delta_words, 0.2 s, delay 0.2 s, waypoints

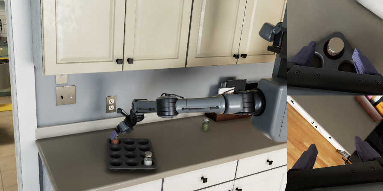R 978 453 1754, -44 85 29, 16 -25 96, 94. L -101 797 1669, -51 78 37, 58 0 81, 94. Base. Camera 887, 2 31 95, 100 -6 0

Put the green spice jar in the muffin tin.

R right 0 L right 26 up 40 near 19 B500500500
